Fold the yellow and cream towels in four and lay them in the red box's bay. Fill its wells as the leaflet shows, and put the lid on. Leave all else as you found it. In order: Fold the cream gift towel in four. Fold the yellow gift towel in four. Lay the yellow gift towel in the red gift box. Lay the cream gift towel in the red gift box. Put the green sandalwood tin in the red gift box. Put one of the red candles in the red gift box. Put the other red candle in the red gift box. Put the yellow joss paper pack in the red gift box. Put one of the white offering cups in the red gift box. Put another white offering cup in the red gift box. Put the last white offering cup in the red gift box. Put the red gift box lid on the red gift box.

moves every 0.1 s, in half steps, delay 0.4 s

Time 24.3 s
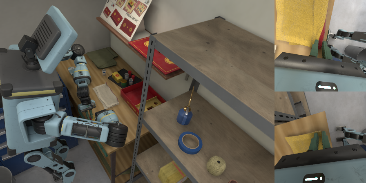C544 R479795430514596477416500446026e497701382 L445794478520593470416500445025e412708559

R497440500 L499440499e503452509
R496420498 L497420500499498501539e500442511
R496416501501500501500 L496420504500486506500e495448513
R497426503503500503500 L494434508501472510500e493460510
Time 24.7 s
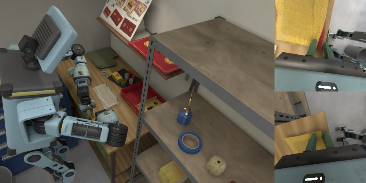C544 R479793430514596477416500446026e497699381 L445792478520593470416500445025e412705560

R501440504503500503500 L497450511500464511500e493474507
R503458506504500504500 L497468514500458514500e494486505
R503468506504500504500 L497478517501456516500e497492503
R503466506506500503500 L498478516502456514500e497490503
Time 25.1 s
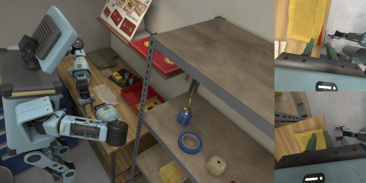C544 R478774430514597479416500446026e497689377 L444774479520594472423497437061e411694562

R501468504506500503500 L497478514501456513500e497490503
R503468506506500503500 L497478514500456514500
R501468507506500503500 L498478516501456516500
R503466506506500503500 L497478517502456514500
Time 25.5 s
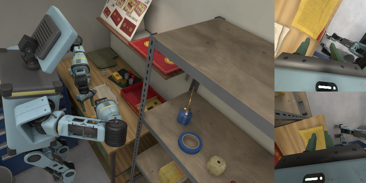C544 R479766432511598482416500446026e496684373 L443768482518596478448491415064e410691563

R503468506504500504500 L495478515501456513500
R503468506504500504500 L495478515500456514500
R503468506506500503500 L495478515501456516500e499482501
R503466506506500503500 L497478514501456516500e500480500
